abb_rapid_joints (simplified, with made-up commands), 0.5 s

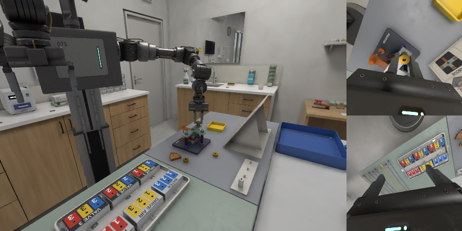R joints 139 12 -134 117 -43 30 -172, 459 -141 387, 0 0 -100, 0 100 0, 110. L joints 78 74 -102 105 -68 -9 71, 391 511 115, 0 0 -100, 75 66 0, 27. Torso joints 886. Camera 1003 -117 465, -76 55 -33, 60 80 -3
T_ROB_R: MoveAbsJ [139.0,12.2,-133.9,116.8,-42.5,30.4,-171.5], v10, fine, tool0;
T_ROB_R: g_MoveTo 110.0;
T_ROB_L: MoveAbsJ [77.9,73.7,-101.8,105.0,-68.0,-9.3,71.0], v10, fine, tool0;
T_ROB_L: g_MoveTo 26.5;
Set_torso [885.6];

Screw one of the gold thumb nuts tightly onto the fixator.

T_ROB_R: MoveAbsJ [139.5,12.2,-133.8,116.4,-42.7,31.3,-171.7], v10, fine, tool0;
T_ROB_L: MoveAbsJ [82.9,73.4,-107.7,104.9,-66.6,-8.0,4.0], v50, fine, tool0;
T_ROB_L: g_MoveTo 0.4;
Set_torso [880.8];
